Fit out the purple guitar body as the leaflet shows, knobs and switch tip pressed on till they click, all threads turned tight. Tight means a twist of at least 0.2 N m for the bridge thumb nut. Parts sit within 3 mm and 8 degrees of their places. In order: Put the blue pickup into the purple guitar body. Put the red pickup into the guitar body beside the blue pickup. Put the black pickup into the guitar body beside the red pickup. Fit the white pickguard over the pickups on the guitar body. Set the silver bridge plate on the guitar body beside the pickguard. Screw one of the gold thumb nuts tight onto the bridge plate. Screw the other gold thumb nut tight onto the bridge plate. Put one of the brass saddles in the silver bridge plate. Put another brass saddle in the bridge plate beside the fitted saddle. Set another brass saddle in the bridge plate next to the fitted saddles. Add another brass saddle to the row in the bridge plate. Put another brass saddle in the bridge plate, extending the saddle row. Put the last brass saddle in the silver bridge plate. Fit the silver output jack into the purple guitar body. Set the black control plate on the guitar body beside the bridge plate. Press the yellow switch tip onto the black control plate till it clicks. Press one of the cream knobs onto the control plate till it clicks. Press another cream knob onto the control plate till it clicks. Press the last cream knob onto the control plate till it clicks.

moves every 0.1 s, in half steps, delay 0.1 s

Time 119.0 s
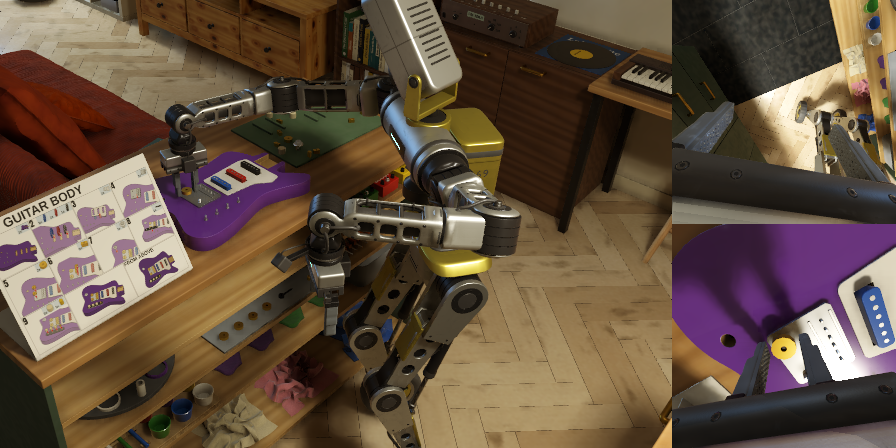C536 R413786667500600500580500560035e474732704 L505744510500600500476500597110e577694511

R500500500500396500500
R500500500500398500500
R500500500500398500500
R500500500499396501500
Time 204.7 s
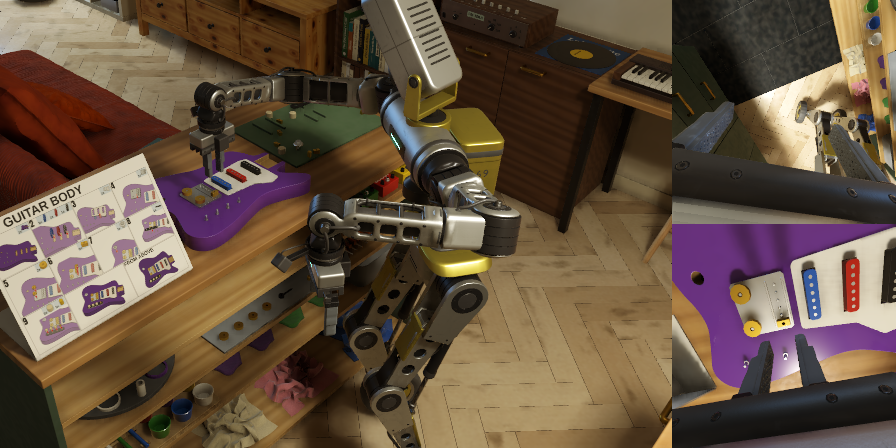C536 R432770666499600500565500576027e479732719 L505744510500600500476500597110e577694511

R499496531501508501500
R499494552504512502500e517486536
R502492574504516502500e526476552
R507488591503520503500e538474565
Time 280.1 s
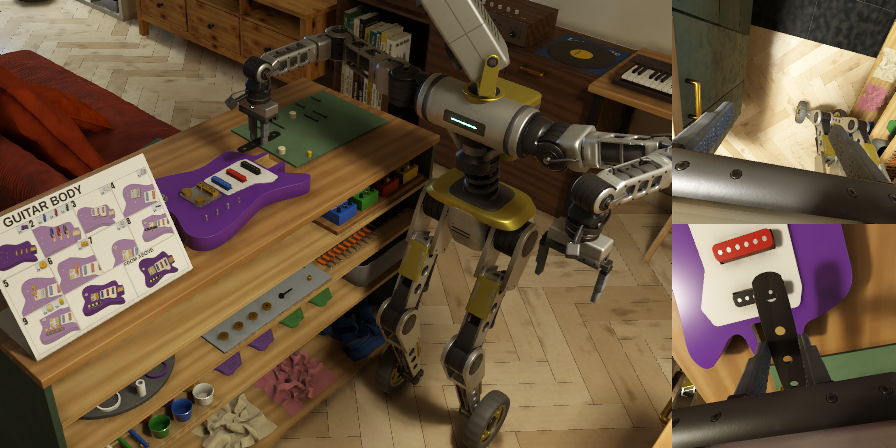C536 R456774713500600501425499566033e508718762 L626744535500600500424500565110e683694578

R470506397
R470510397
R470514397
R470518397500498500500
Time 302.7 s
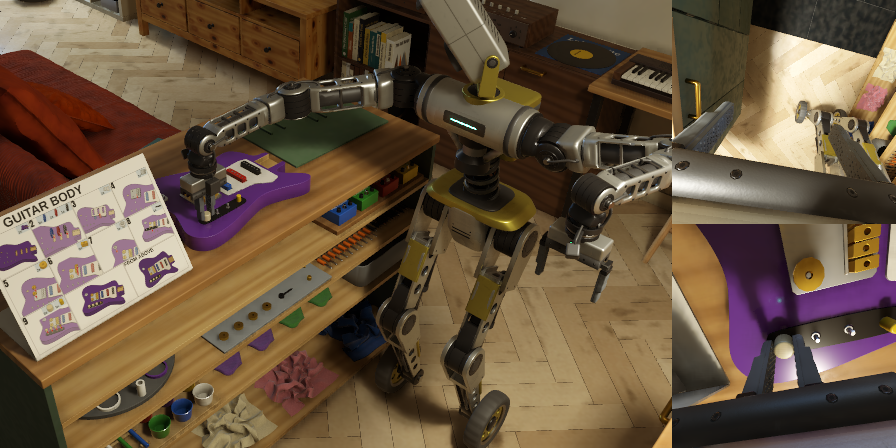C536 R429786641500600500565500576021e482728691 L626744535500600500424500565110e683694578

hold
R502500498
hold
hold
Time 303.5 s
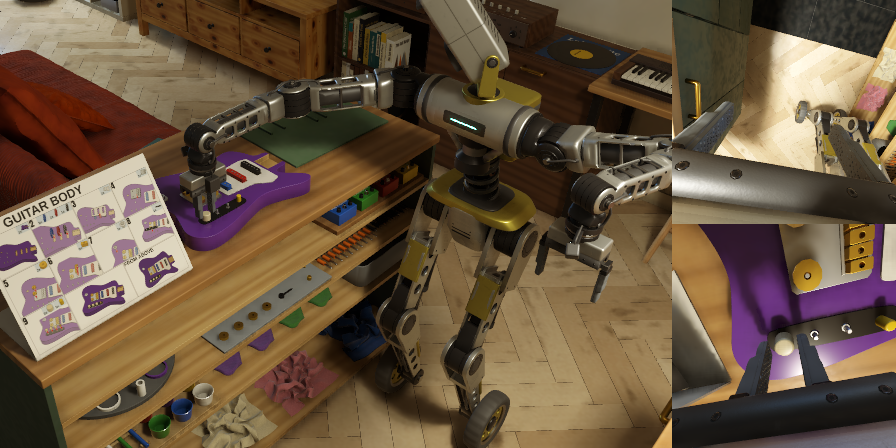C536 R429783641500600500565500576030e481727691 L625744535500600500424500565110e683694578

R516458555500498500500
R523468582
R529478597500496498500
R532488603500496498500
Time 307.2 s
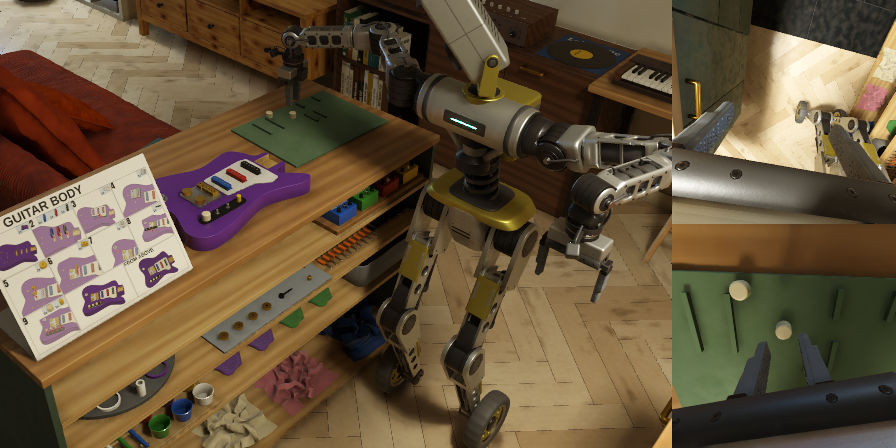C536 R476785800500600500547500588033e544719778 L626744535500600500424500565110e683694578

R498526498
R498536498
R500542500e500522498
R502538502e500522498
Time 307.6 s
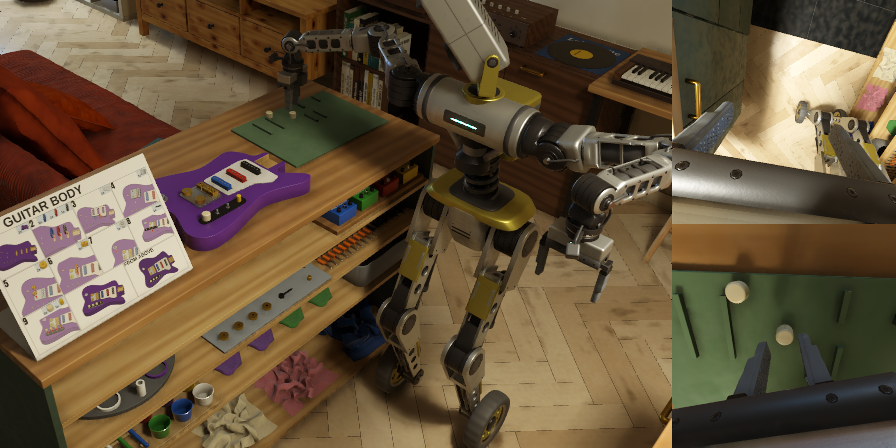C536 R476790800500600500547500588033e543721778 L626744535500600500424500565110e683694578

R500528500e500514498
R500514500
R500504500
hold
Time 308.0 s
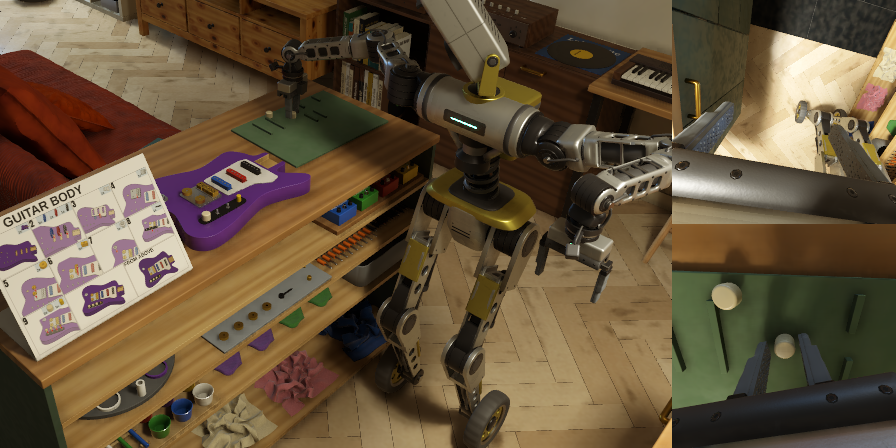C536 R476796800500600500547500588033e542724778 L626744535500600500424500565110e684694578

R500500500500500500467
hold
hold
hold
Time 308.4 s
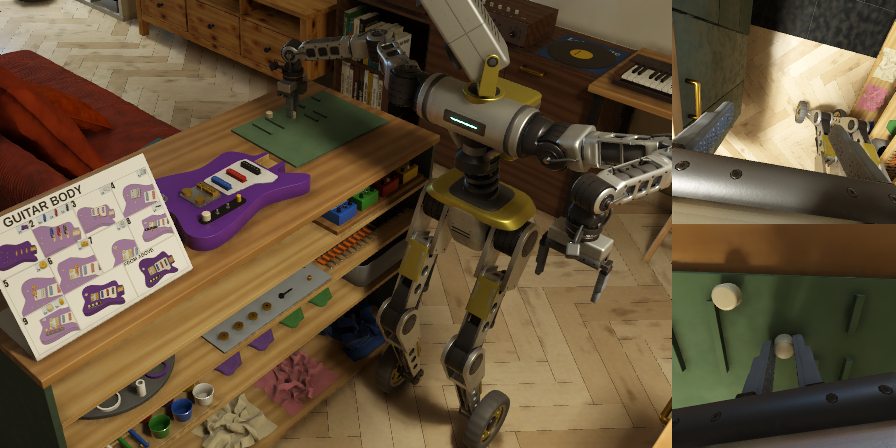C536 R476796800500600500547500588021e542724778 L626744535500600500424500565110e684693578

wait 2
R500482500
R500464498
R499448488500498500500
R493440475
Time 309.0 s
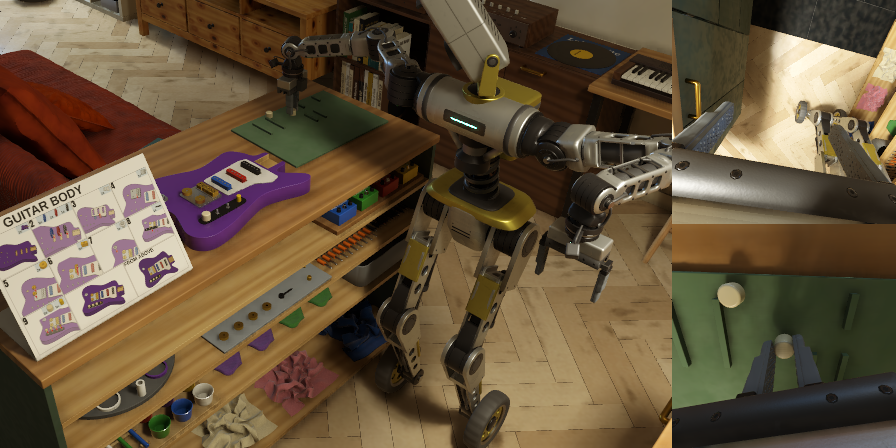C536 R476792800500600500547500588021e543722778 L626744535500600500424500565110e683693578

R484448445500494500500e504478500
R476462416500490500500e494484499
R473470402500490500500e486486498
R473472400500490500500e477490497
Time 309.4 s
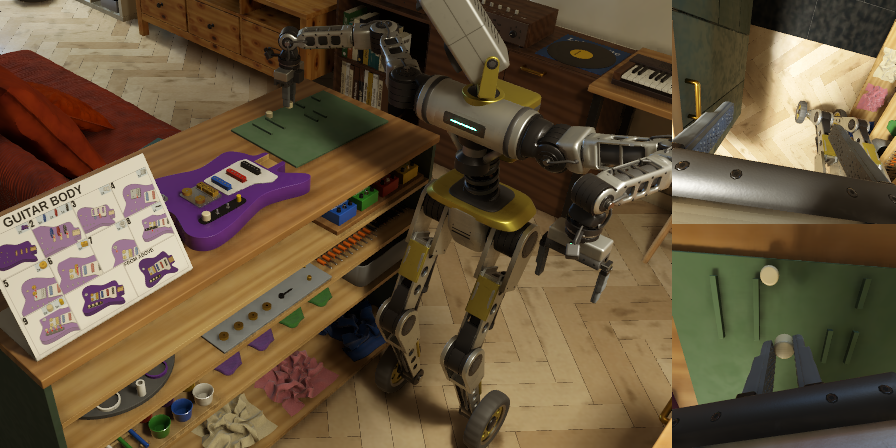C536 R473781788500600500543500590021e543717778 L626744535500600500424500565110e683694579

R472476398500488500500e473494495
R474480398498488500500e469496493
R472482398498490500500e461496490
R472486398498490500500e452500487
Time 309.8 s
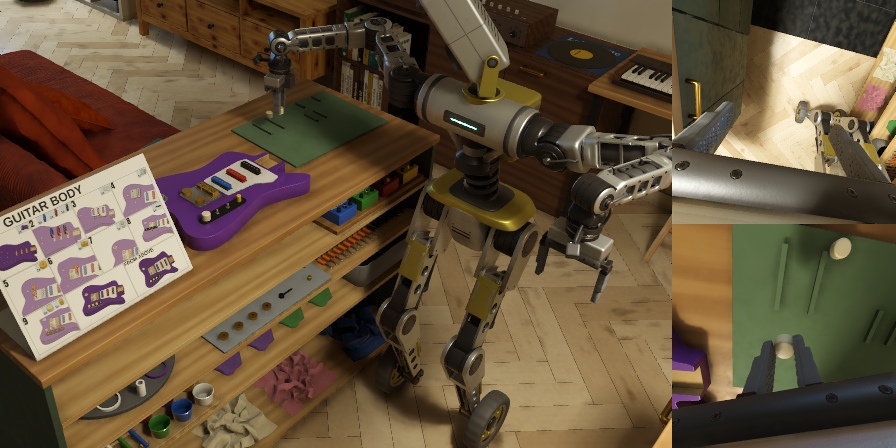C536 R467775766500600500535500594021e538715777 L626744535500600500424500565110e683694578

R472492396500488498500e444500482
R470498397500488500500e439504479
R472500396500490500500e435508473
R472500396498490500500e432508468
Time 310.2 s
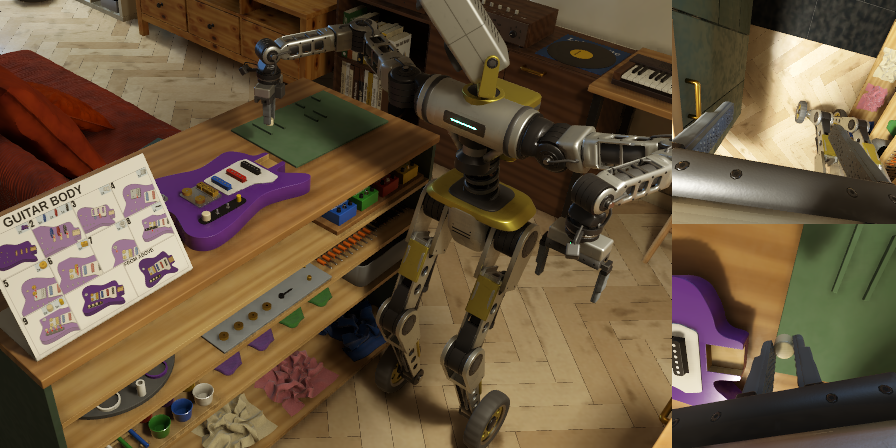C536 R460773743500600500527500596021e526715773 L626744535500600500424500565110e683694578

R472500396498488500500e433510463
R472500396500488500500
R472500396500490500500
R470500399498490500500
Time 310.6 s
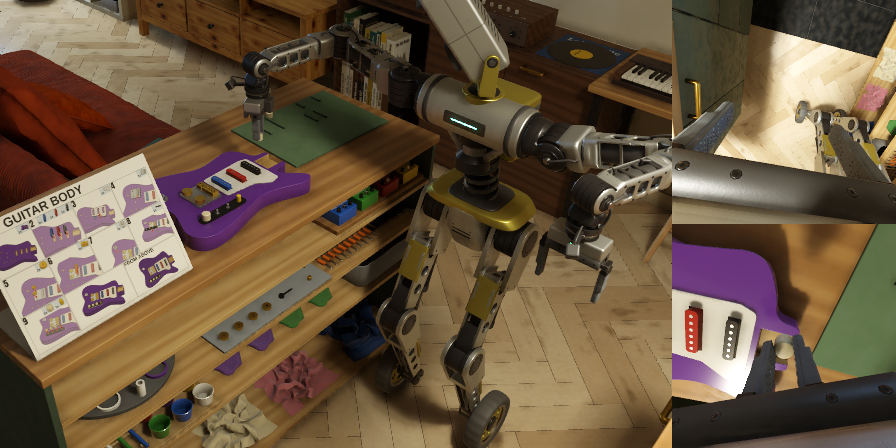C536 R454773720500600500519500598021e511717765 L626744535500600500424500565110e683694578

R470500399498488500500
R472502396500488502500
R472504396500490502500
R472506396500490500500
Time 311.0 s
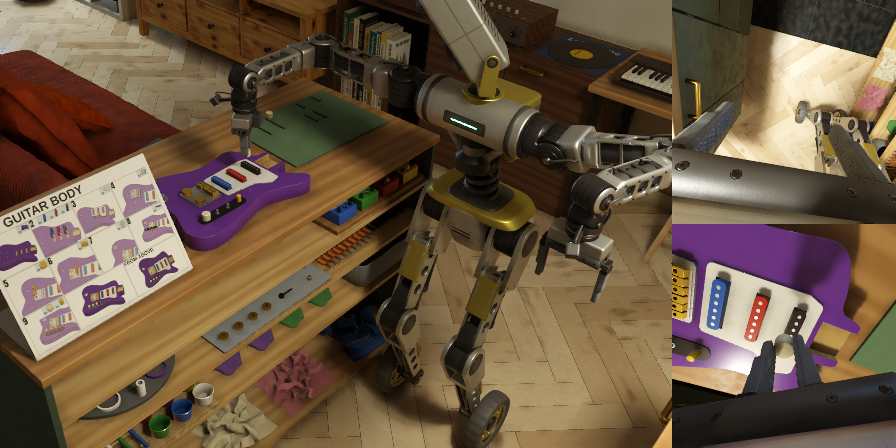C536 R448774697500600500511500599021e496720751 L626744535500600500424500565110e683694578

R472508398500488500500
R472510398500488502500e458508414
R472514398498490502500
R470516399498490500500
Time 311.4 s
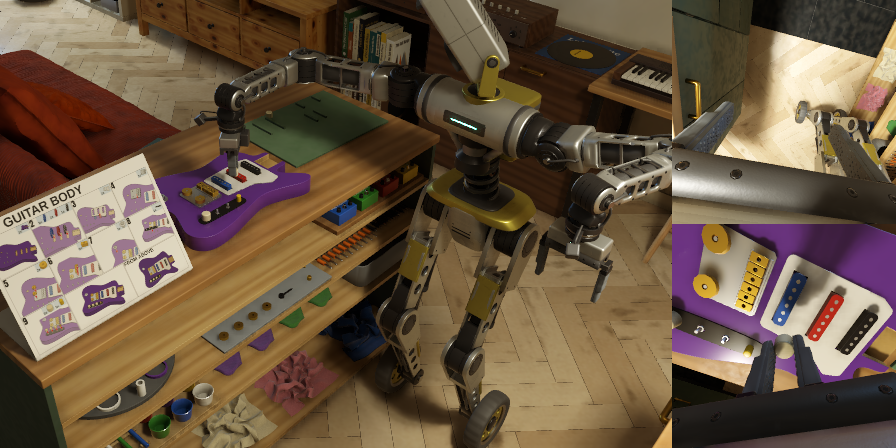C536 R442775674501600500502500600021e485723732 L625744535500600500424500565110e683694578

R473520406500490500500
R479518418500490502500
R483512438498492502500
R487508457
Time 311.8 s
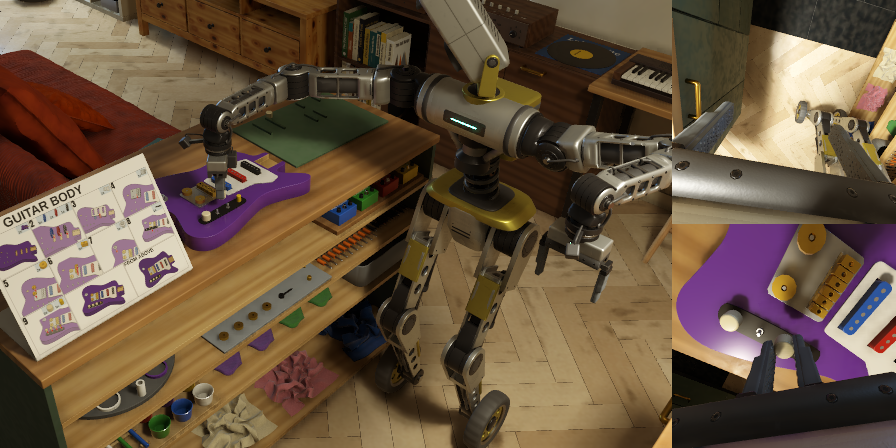C536 R437779654501600500495500600021e480725711 L625744535500600500424500565110e683694578

R494504479500498500500
hold
R500500500
hold
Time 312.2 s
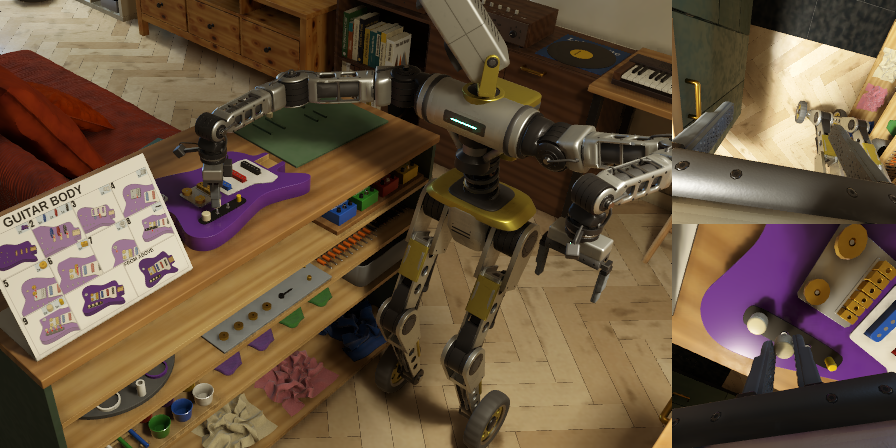C536 R435781648500600500492500600021e480726704 L626744535500600500424500565110e683694578

R500502500
R500508500
R500514500
R500514500
R500514500
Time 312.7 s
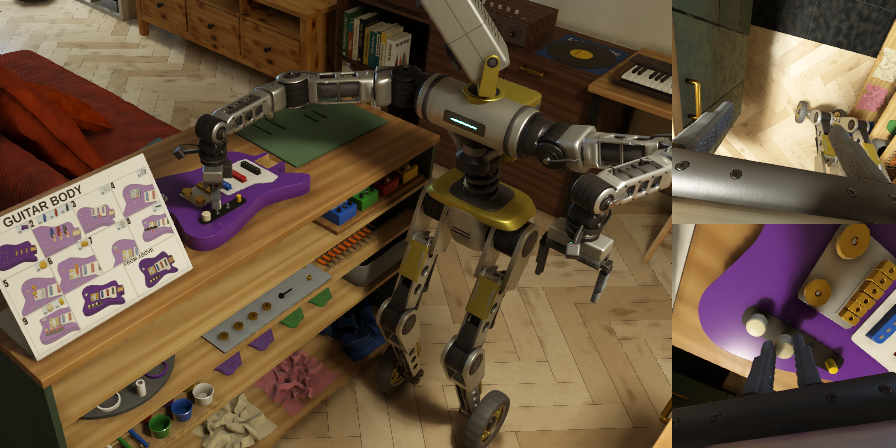C536 R435782648500600500492500600021e480727704 L626744535500600500424500565110e683694578

R500516500
R500518500
R500512500
hold
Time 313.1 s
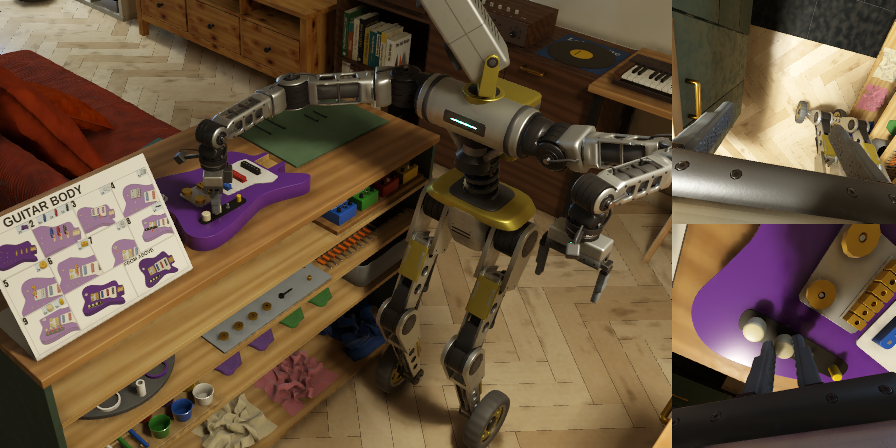C536 R435786648500600500492500600021e480728704 L626744535500600500424500565110e683694578

hold
R500510500
R500516500
R500522500500500500500
R500528500
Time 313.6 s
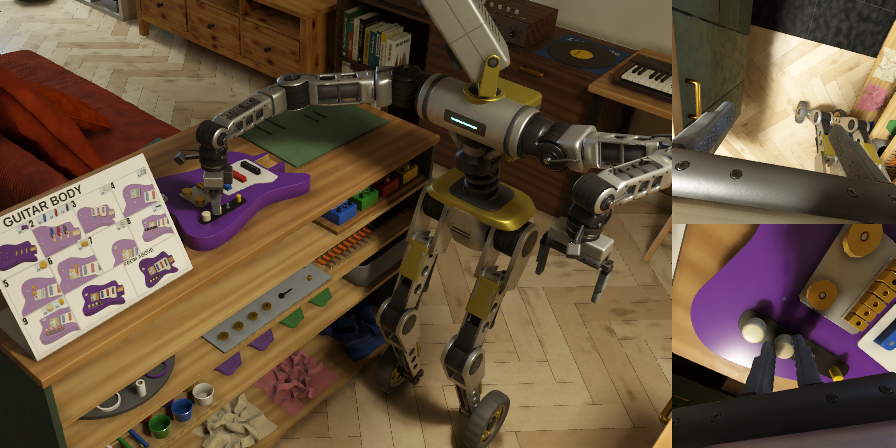C536 R435786648500600499492501600021e480728704 L626744536500600500424500565110e683694578

hold
hold
R498518500
R498510500
R498504500
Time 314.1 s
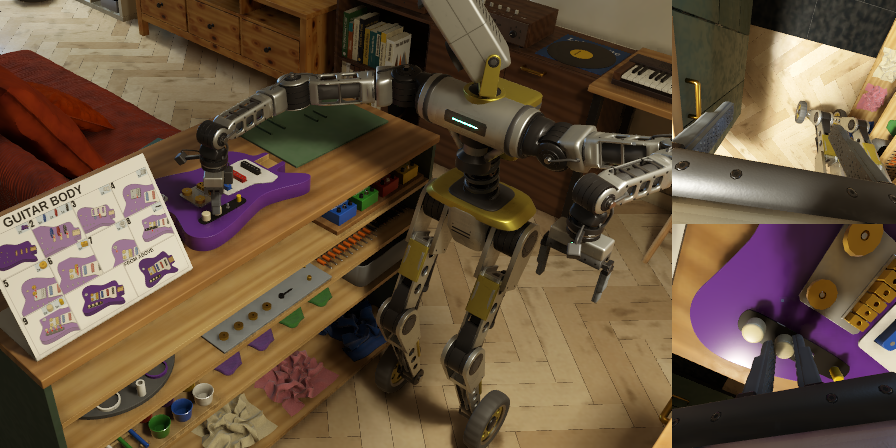C536 R435786648500600499493501600021e480728704 L626744536500600500424500565110e683694578

R498498500
hold
hold
hold
R498498500500500500510
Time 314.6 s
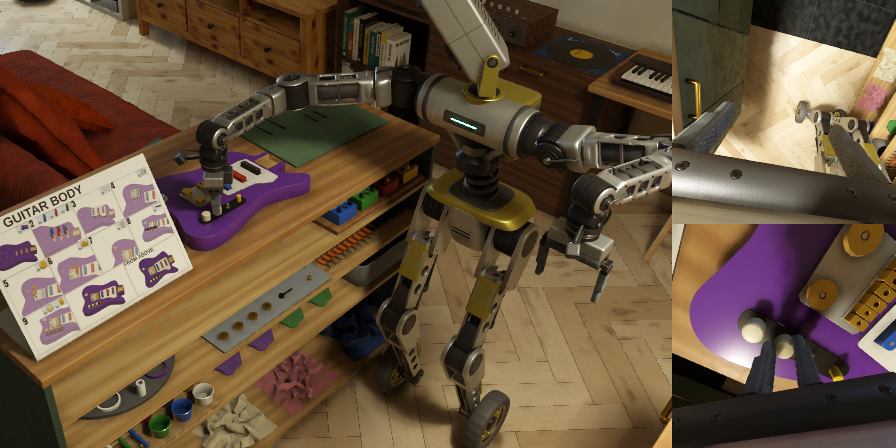C536 R435786648500600499492501600021e480728704 L626744535500600500424500565110e683694578

R498498500500500500509
hold
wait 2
R500498500
hold
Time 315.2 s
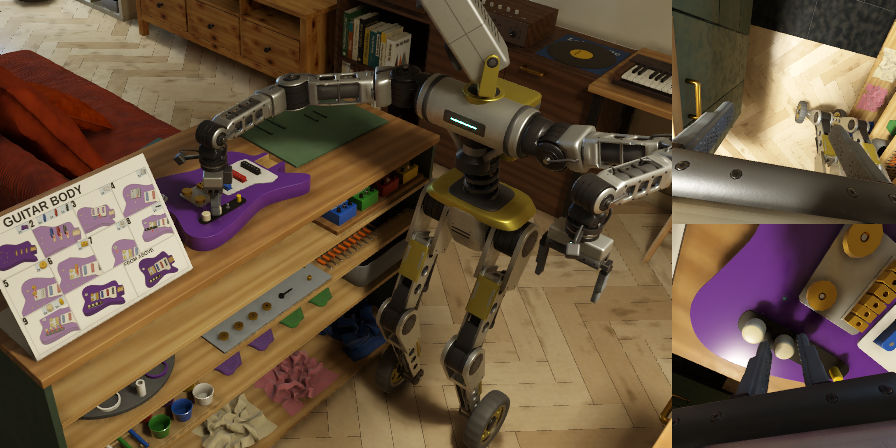C536 R435786648500600499493501600030e480728704 L626744535500600500424500565110e683694578

hold
hold
R500482500
R500464504
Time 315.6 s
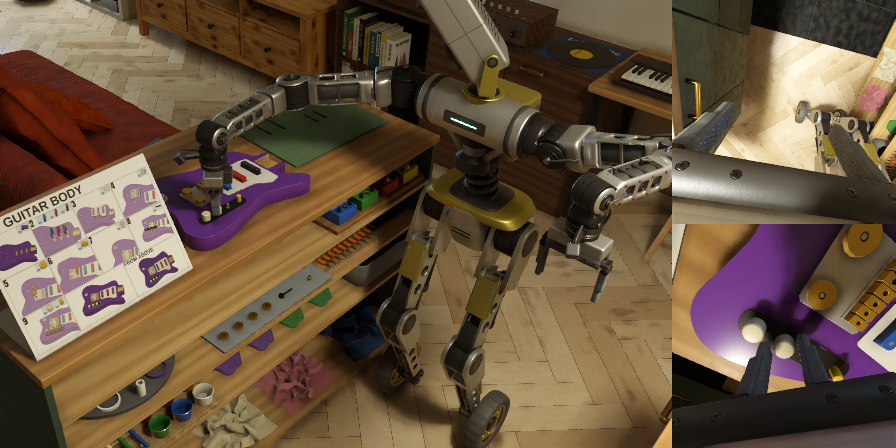C536 R435785648500600500492500600030e480728704 L626744535500600500424500565110e683694578

R503456528500494500500
R508458555500488500500
R511468581500484500500
R515480599500482500500
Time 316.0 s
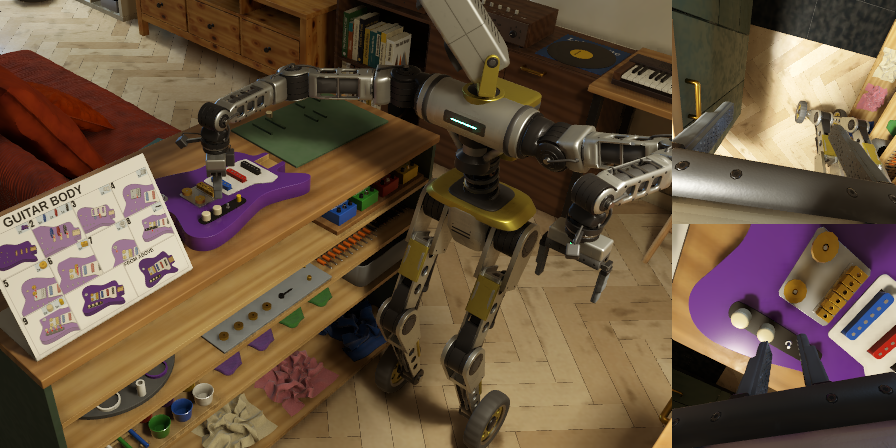C536 R436776656500600499486501599030e480725711 L626744535500600500424500565110e683694578

R516488607500480500500
R516492607500480500503
R516496607502480498500
R516500607502480498500
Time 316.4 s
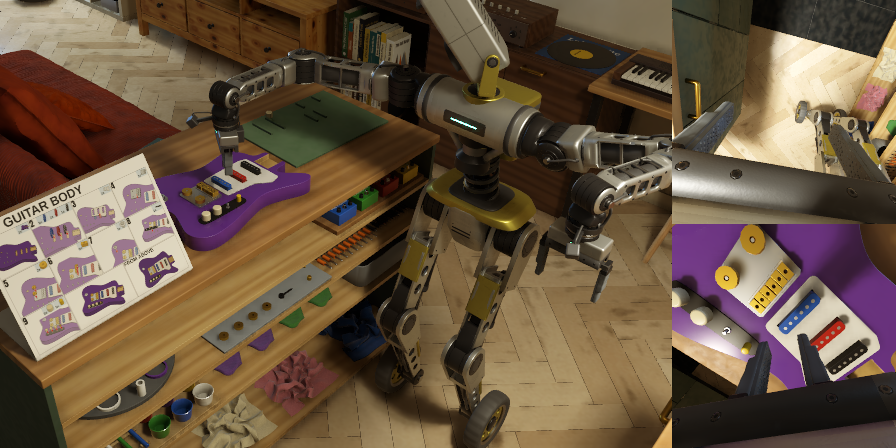C536 R440773679499600499472501596033e486723732 L626744535500600500424500565110e683694578

R516500607500480500500
R516500607500480500500
R516500607500480500500
R514500607500480500500e551492561
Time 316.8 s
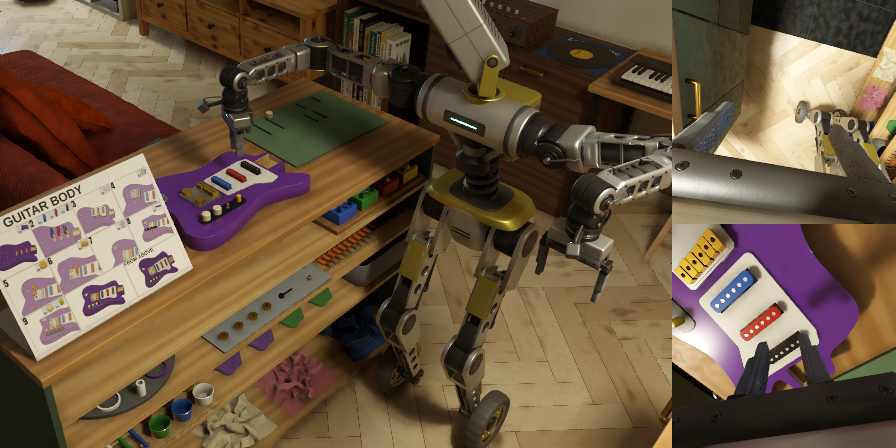C536 R443773703500600500457500590033e496720750 L626744535500600500424500565110e683694578

R514500609502480500500e553498554
R516500607500480498500e554492546
R516500607500480498500e551488540
R516502607502480500500e550494537
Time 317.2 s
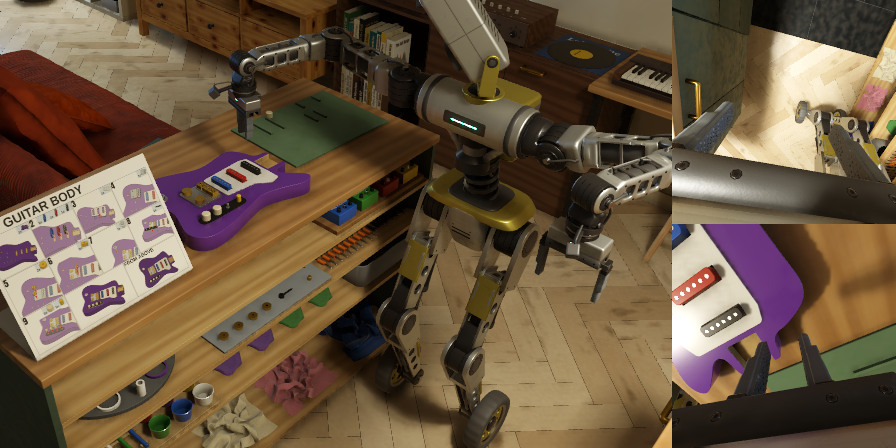C536 R446773727500600499444501583033e508718762 L626744535500600500424500565110e683694578

R516504607502478500500
R514506607500478500500
R514512607500480500500
R516518605500480500500
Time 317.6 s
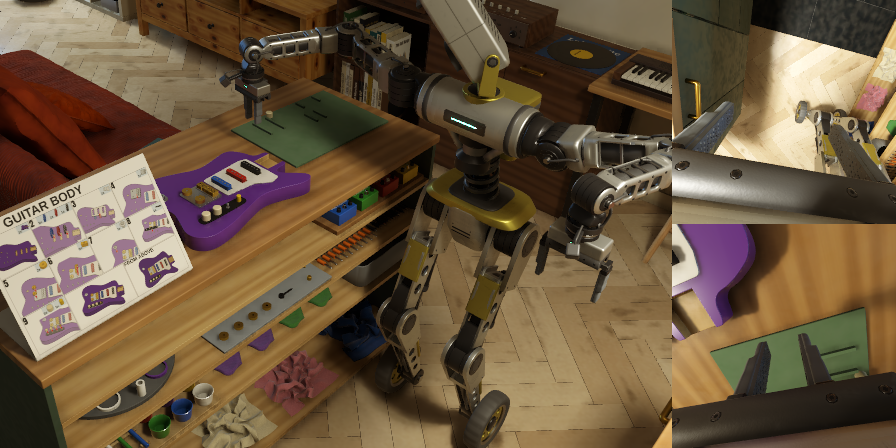C536 R450775751500600500431500573033e518716769 L626744535500600500424500565110e683694578

R516522605500480500500e526504513
R516522605500480500500e519508510
R514522603502478502500e517510508
R516522603502478502500e509512505
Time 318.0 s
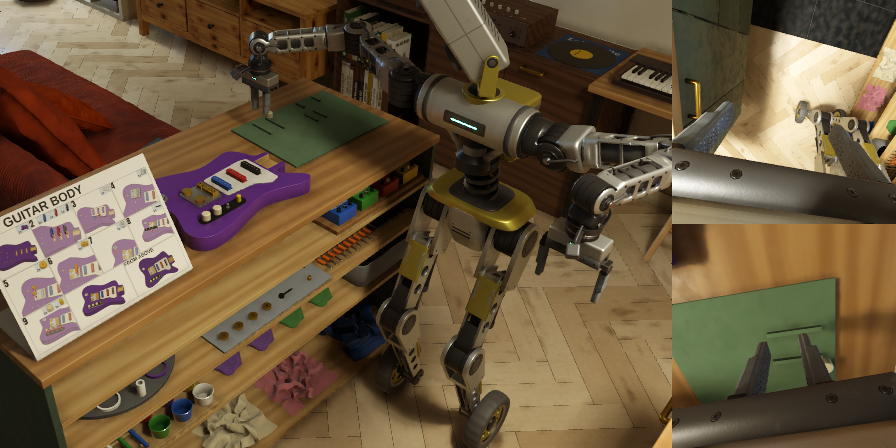C536 R453779774500600499421501562033e524717772 L626744535500600500424500565110e683694578

R515522597500480500500
R512520585500484500500
R507514566502486500500
R507510545502490500500
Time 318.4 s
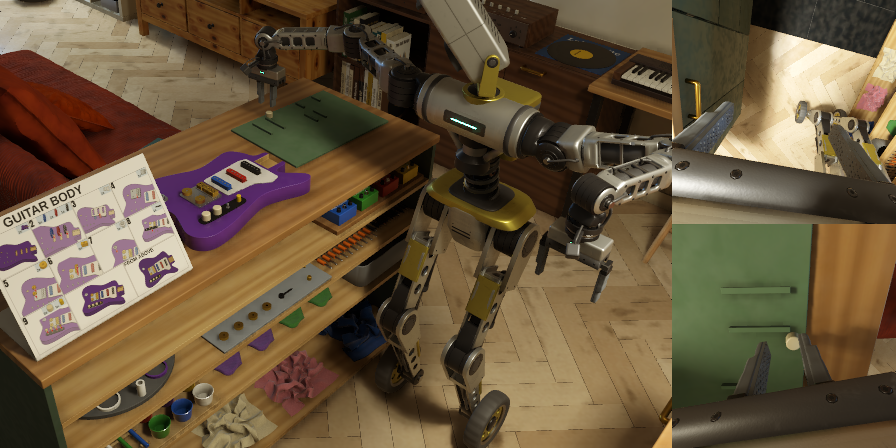C536 R456784794500600499414500550033e524719772 L626744535500600500424500565110e683694578

R502504522
hold
R500500500
hold
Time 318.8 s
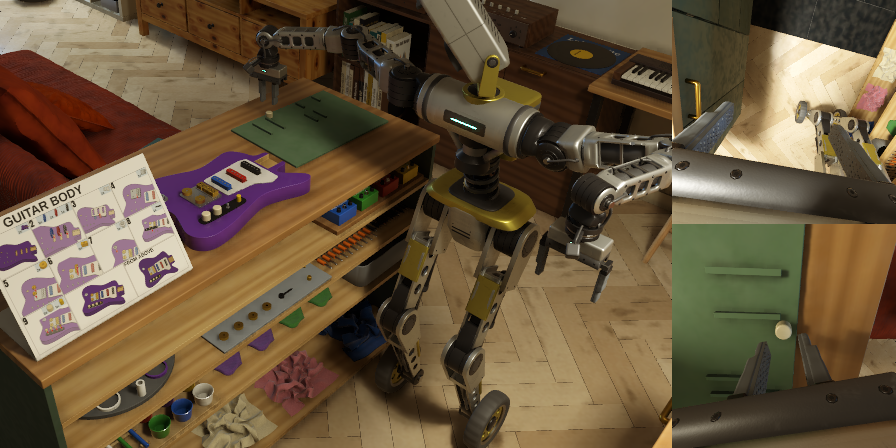C536 R457785799500600500412500547033e523720772 L626744535500600500424500565110e683694578

R500502500
R500512500
R500526498
R500536498
R498540500
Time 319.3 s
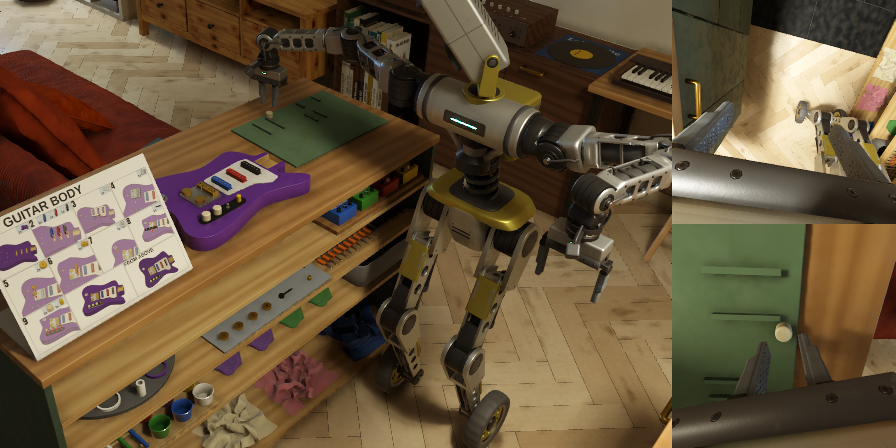C536 R457788799500600500412500547033e523721772 L626744535500600500424500565110e683694578

R500536500
R500528500
R500514500
hold
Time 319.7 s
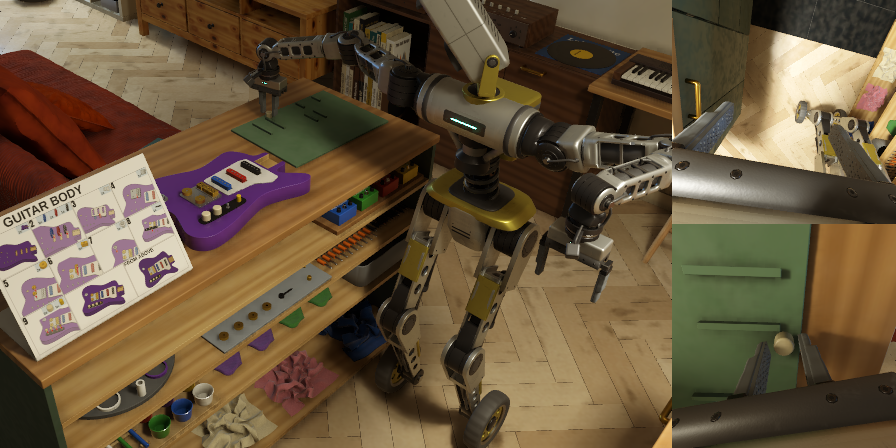C536 R457795799500600500412500548033e521724771 L626744535500600500424500565110e683694578

R500500500
R500500500500500500467
hold
hold
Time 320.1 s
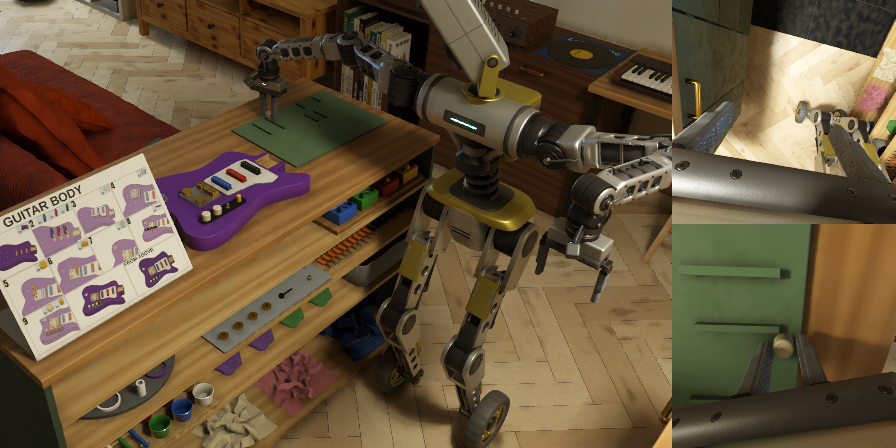C536 R457796799500600500412500547022e521724771 L626744535500600500424500565110e683694578

hold
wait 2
R500482500
R500464498e509492505
R501448490
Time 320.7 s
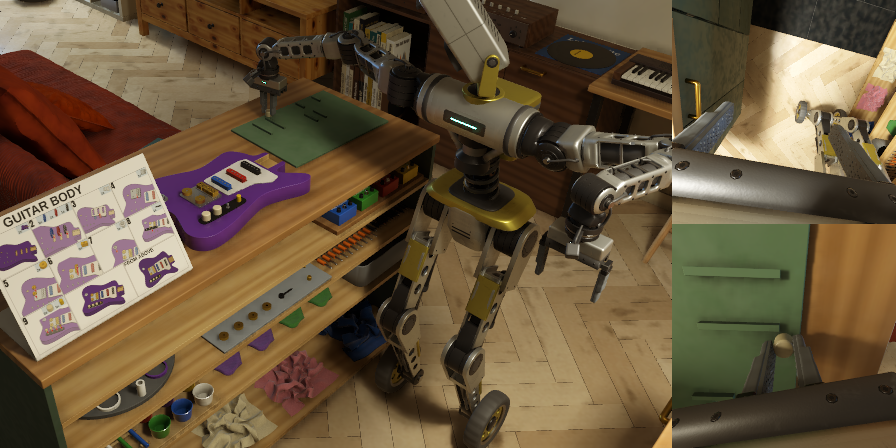C536 R457793799500600500412500547022e521723771 L625744535500600500424500565110e683694578

R499442474
R494450444
R490462415
R489468401500498500500e508486503
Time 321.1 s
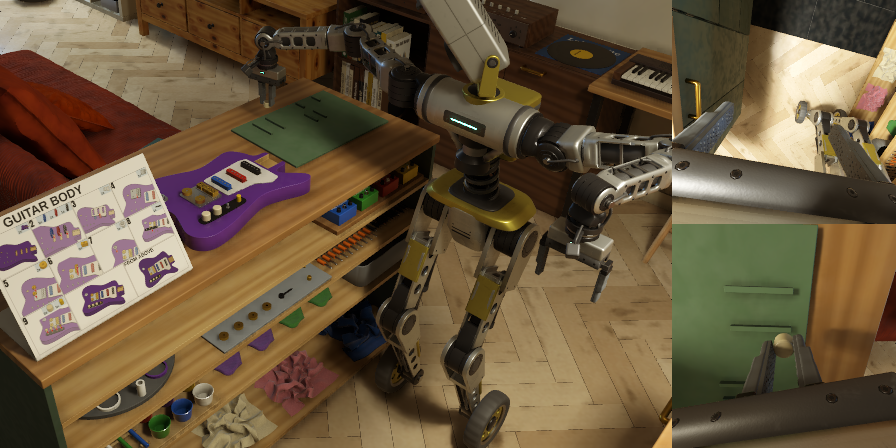C536 R456782789500600501412500547022e525719773 L626744535500600500424500565110e683694578

R488472399e500492500
R488476399e492496497
R488482395e485498494
R488486395498498500500
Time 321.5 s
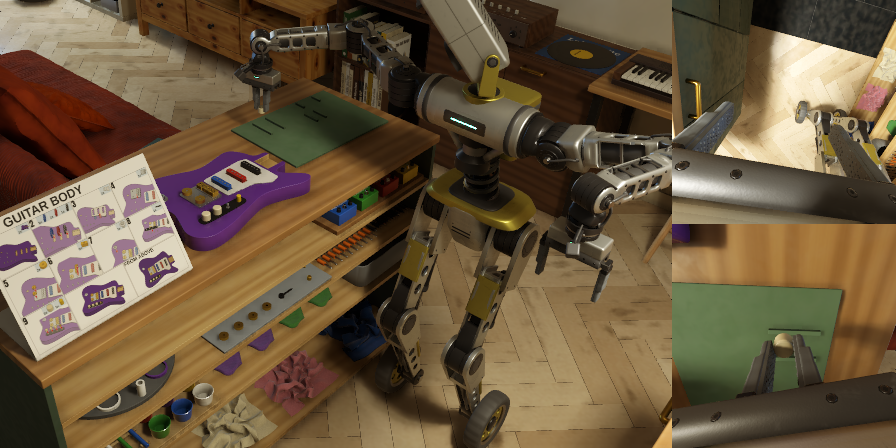C536 R453776767500600501412499547022e526716773 L626744535500600500424500565110e683693578

R488486395
R488490395
R488496395
R488500395
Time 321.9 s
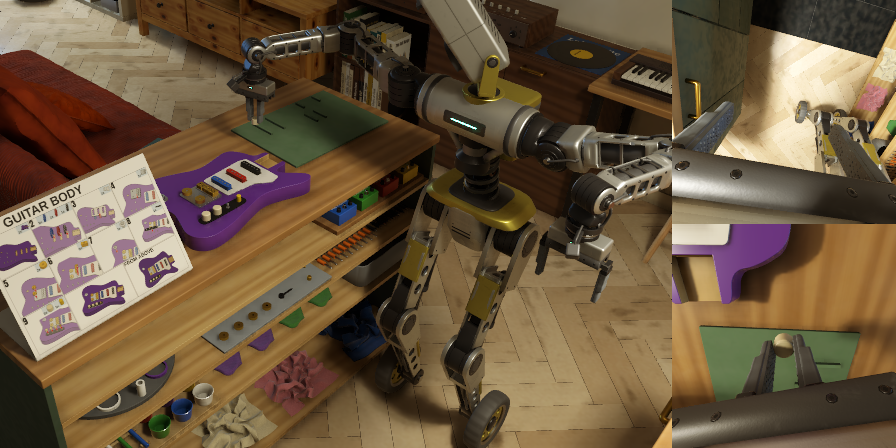C536 R451774743500600500411499546022e519716770 L626744535500600500424500565110e683694578

R488500395500498500500
R488500395
R488500395
R488500395
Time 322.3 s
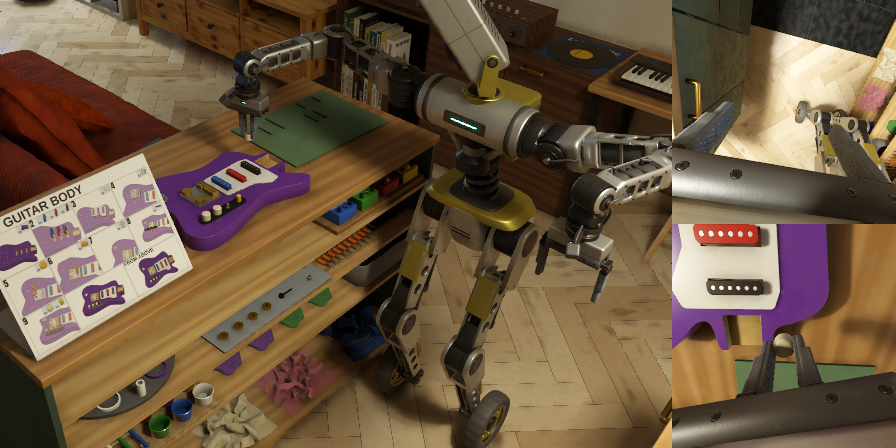C536 R448774720500600501411500545022e509717763 L626744535500600500424500565110e683694578

R488502395
R488502395498498500500
R488504395
R488508395500498500500
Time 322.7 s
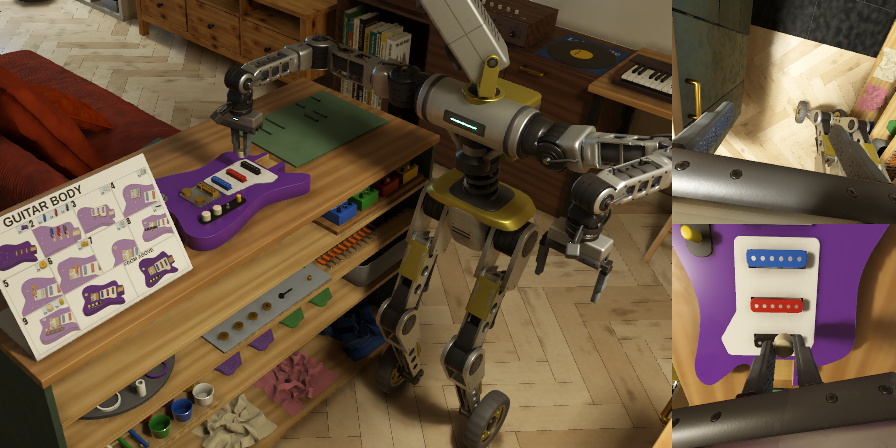C536 R446774697500600500410500544022e497720751 L626744535500600500424500565110e683694578

R488510395e453512423
R488514395e456508418
R488518397
R487518407
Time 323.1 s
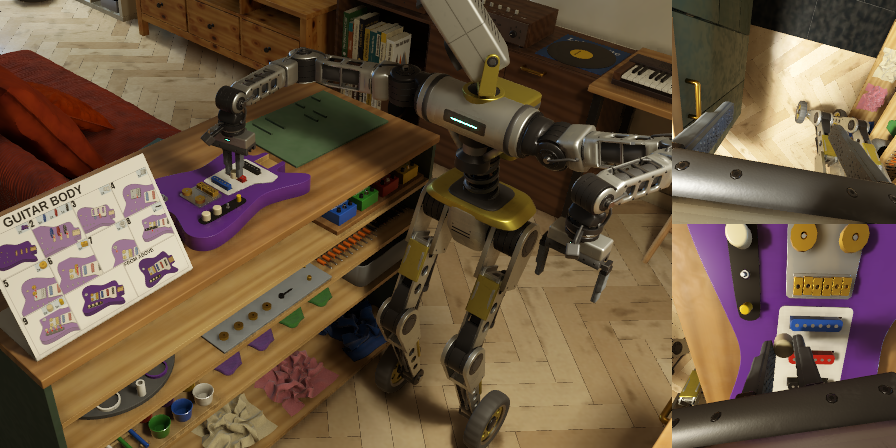C536 R443777673500600501410500544022e486723734 L626744535500600500424500565110e684693578

R490518417
R493514436
R495510456500498500500
R498504478
